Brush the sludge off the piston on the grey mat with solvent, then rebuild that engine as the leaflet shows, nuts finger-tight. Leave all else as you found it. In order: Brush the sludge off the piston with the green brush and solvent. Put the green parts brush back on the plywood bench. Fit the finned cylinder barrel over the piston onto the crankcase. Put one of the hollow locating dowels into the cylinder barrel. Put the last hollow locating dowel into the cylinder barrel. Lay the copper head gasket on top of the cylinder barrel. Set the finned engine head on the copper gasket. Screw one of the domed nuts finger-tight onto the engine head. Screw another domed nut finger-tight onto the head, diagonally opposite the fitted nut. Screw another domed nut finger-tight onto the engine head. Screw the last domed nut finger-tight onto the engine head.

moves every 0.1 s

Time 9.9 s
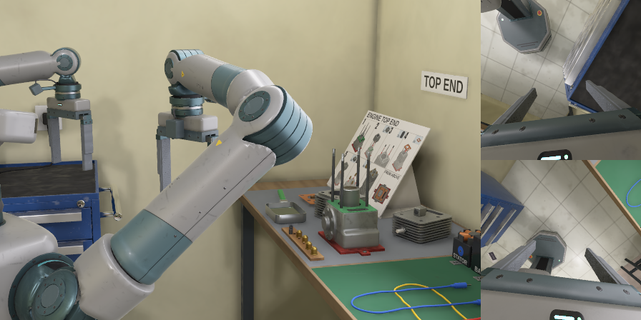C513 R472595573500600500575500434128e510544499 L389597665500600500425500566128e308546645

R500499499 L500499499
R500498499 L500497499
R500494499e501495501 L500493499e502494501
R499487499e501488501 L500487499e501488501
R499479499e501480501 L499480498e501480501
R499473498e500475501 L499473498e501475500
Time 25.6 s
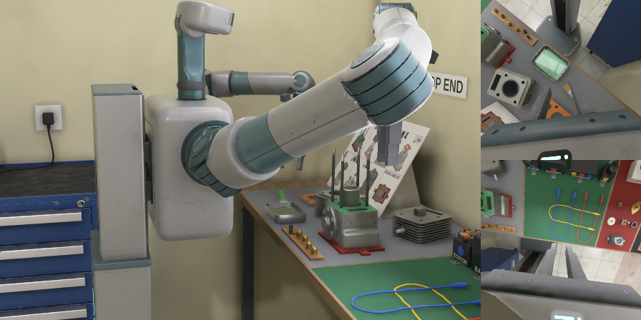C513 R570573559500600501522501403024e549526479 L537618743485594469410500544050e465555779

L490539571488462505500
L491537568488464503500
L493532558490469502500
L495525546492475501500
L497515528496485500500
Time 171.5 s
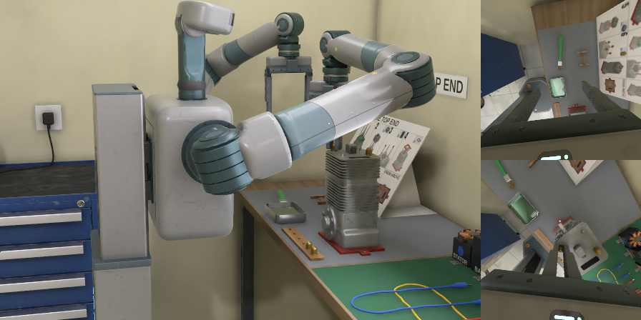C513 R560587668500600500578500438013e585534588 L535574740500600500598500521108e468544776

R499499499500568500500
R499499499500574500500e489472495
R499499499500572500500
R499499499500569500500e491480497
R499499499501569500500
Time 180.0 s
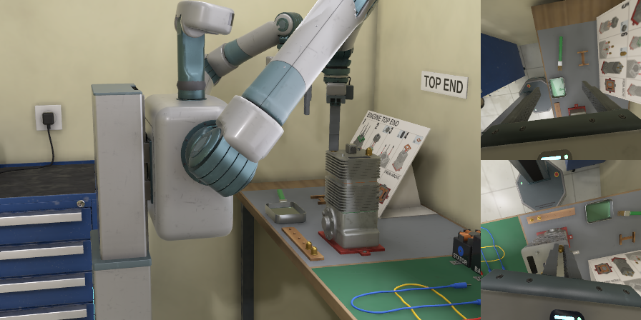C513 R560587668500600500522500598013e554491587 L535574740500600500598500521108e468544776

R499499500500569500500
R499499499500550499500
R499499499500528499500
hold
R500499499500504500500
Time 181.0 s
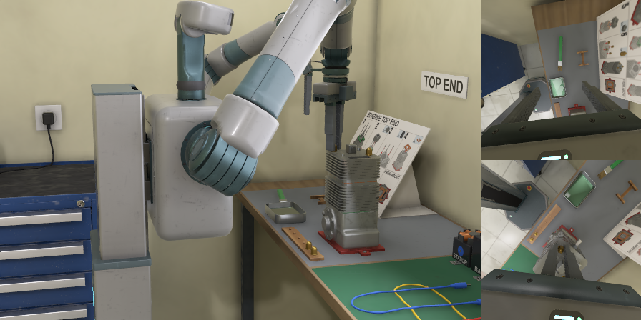C513 R560587669500600500569500572028e544485591 L535574740500600500598500521108e468544776

hold
hold
R498491498500499500500e497498501
R498478498500495500500
R495469493500482500500
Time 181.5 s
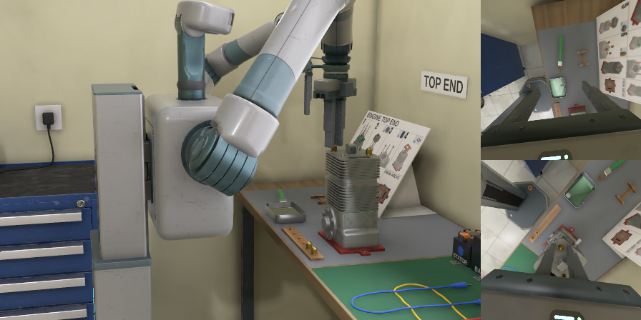C513 R560583668500600500567500574028e543484591 L535574740500600500598500521108e468544776

R489470484500463500500
R484480476500446500500
R481490470500437500500
R479499467500434500500
R478504467500433500500
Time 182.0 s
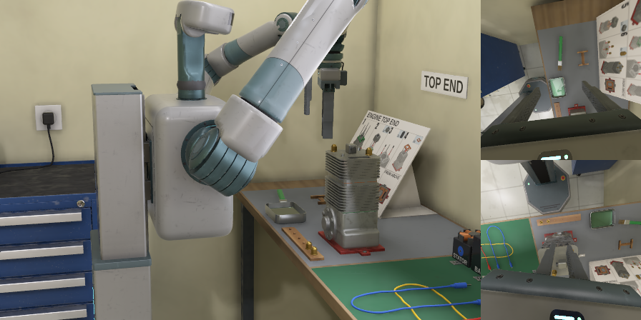C513 R553578658500600500496500600028e551485578 L535574740500600500598500521108e468544776

R478510468500433500500e533520471
R480516470500433500500e534524477
R483523474500433500500e536529483
R485528478500433500500e538535490
R488532482500433500500e538540495
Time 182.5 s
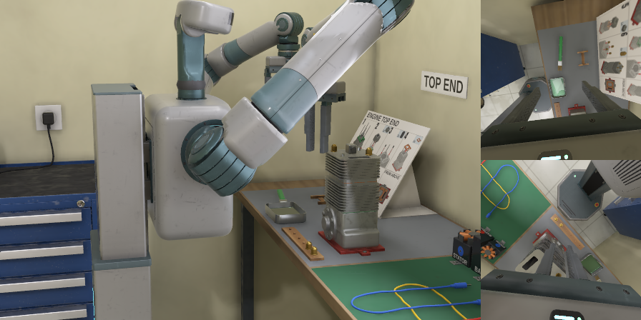C513 R546586648501600500416500554028e565495568 L535574740500600500598500521108e468544776

R490535484500433500500e537543500
R491536487499433500500e536545503
R492537489499433500500e534546506
R493537491500433500500e531548508
R495538492500433500500e529549508
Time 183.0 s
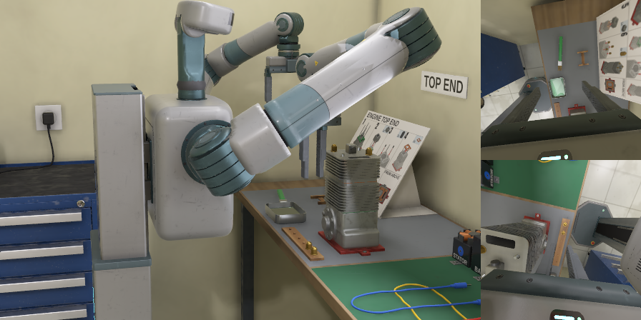C513 R543600643501600500404501471028e579513569 L535574740500600500598500521108e468544776

R496538493500433500500e526549509
R496539494500433500500e523549510
R496539495500433500500e520548510
R496539496500433500500e518548509
R497541496500437500500e516547509
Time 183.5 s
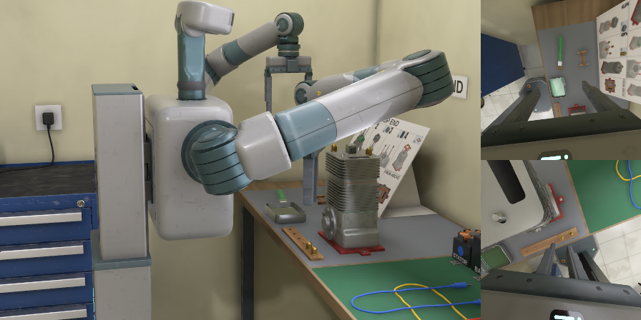C513 R542617641500600500478500403028e588532572 L535574740500600500598500521108e468544776

R498546497500445500500
R498549497500460499500
R498549497500477499500
R499538498
R499522499
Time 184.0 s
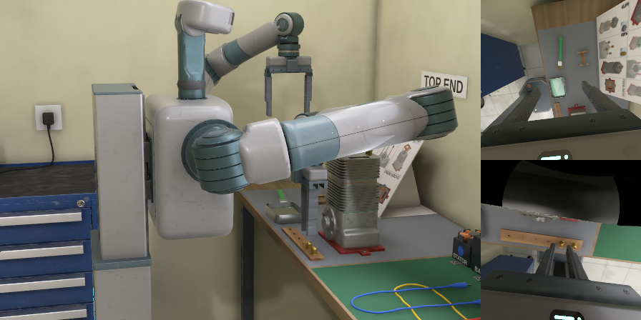C513 R541636641500600500522500402028e593550576 L535574740500600500598500521108e468544776

hold
R499501499
hold
hold
R500508498
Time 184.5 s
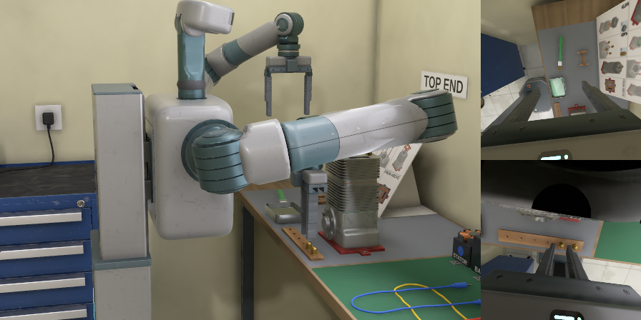C513 R541637641500600500522500402028e593551576 L535574740500600500598500521108e468544776

R500516497
R500521497
R500518498
R500511499
hold
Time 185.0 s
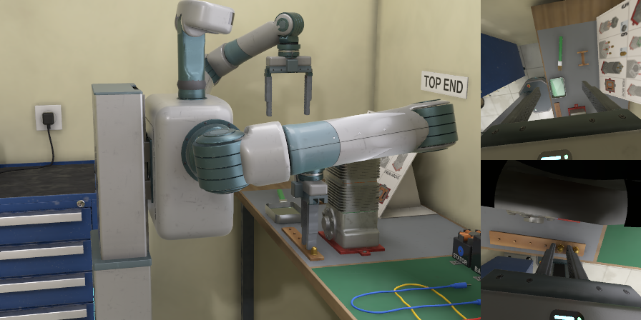C513 R542644640500600500522500402028e594557577 L535574740500600500598500521108e468544776

hold
hold
hold
hold
hold
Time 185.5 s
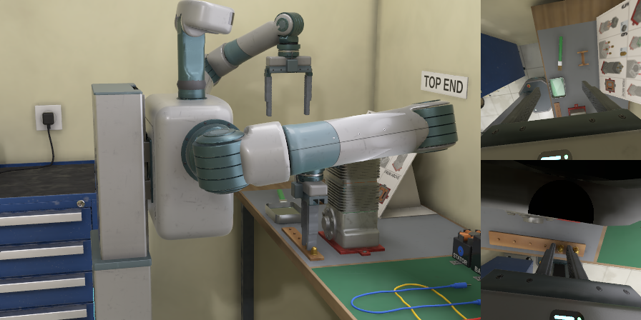C513 R542644640500600500522500402028e594557577 L535574740500600500598500521108e468544776

R500500499
hold
hold
R500499499500500500471
hold
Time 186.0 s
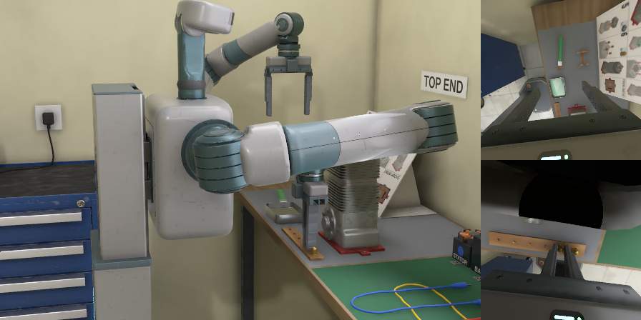C513 R542645640500600500522500402013e594557576 L535574740500600500598500521108e468544776

hold
R499499499
R499491499500499500500
R499476499500497500500e498482496
R500456500500492500500e495467494
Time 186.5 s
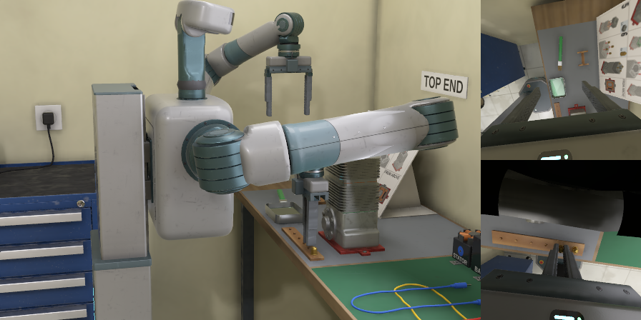C513 R542641640500600500524500403013e594555576 L535574740500600500598500521108e468544776

R500436500500485500500e493456489
R501423501500480500500e491452487
R502416502500477500500e489452486
R505415503500477500500e488456487
R507414505500476500500e487461490
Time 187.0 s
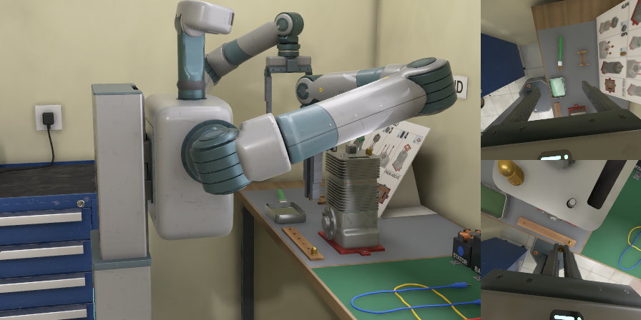C513 R543609642501600500550500413013e590536571 L535574740500600500598500521108e468544776

R511415509500476500500e487466494
R515416513499476500500e487470500
R522421520499476500500e488476508
R531428527500476500500e489483517
R542446537500476500500e491490525
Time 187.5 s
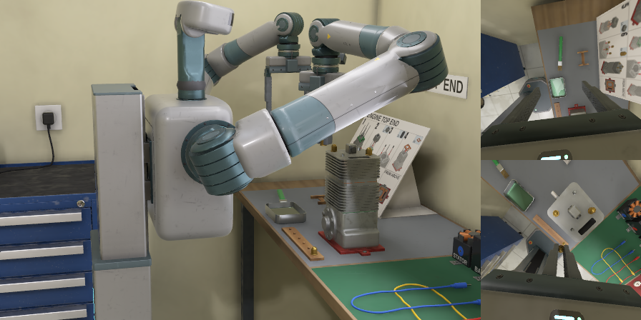C513 R550579648500600500574500433013e585524571 L535574740500600500598500521108e468544776

R552467546500477500500e490492531
R558491551500477499500e493503538
R559511551501478499500e498517541
R550526542501479498500e502526536
R535535529501483498500
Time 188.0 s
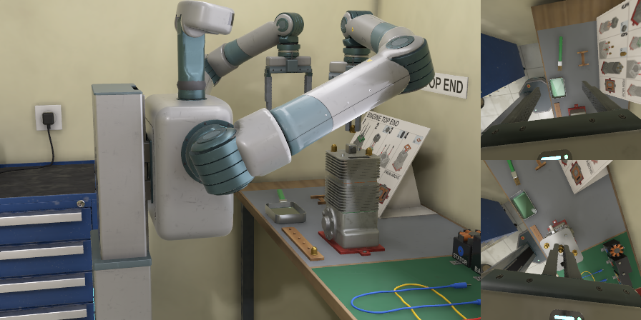C513 R572574668499600500592501460013e582526585 L535574740500600500598500521108e468544776

R520532516501488498500
R509521506501493499500
hold
hold
hold
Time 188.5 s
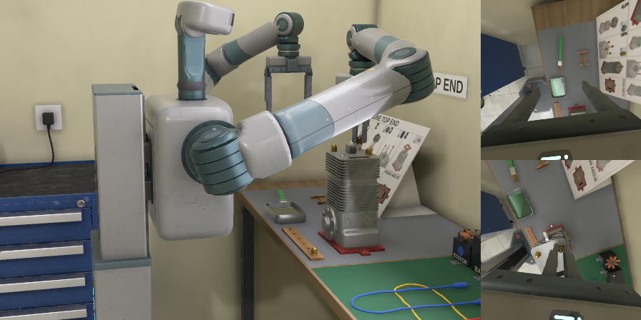C513 R577583672500600500596500471013e584532588 L535574740500600500598500521108e468544776

hold
R499502500
R499504500
R499505500
R499505499
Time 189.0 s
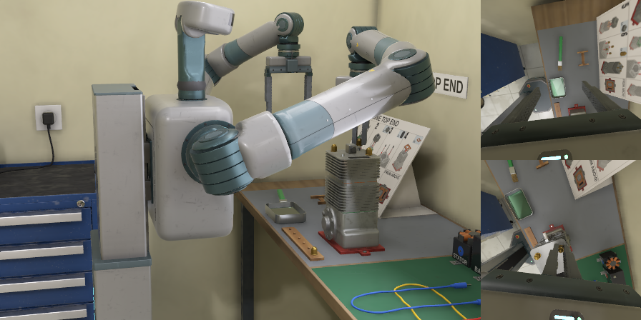C513 R577584673500600500596500470013e584533589 L535574740500600500598500521108e468544776

R499505499
R499505498500504500500
R499503498500524500500
R500502498500548500500
R499500498500566500500e494484500
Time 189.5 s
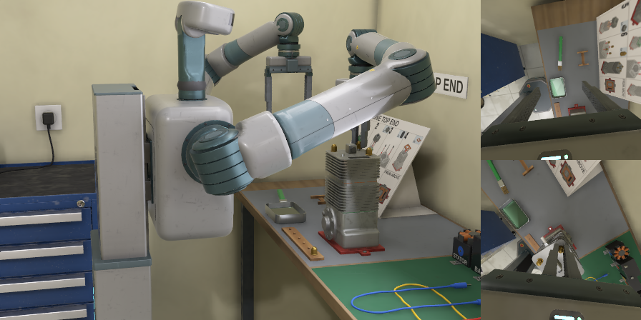C513 R577586673500600500587500451013e584532588 L535574740500600500598500521108e468544776

R499500498500574500500
R499500499500576500500
R499500499500576500500
R498500499500576501500e490480500
R498500499500576500500
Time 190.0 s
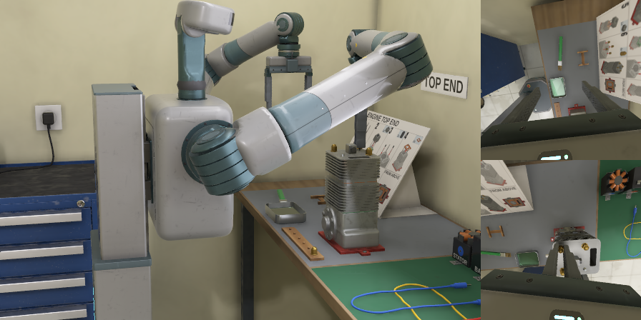C513 R577586672500600500499500400013e581524587 L535574740500600500598500521108e468544776

R498500499501577500500
R498500499501577500500
R498500500501577500500e486478502
R498500500500577500500
R498500500501577500500
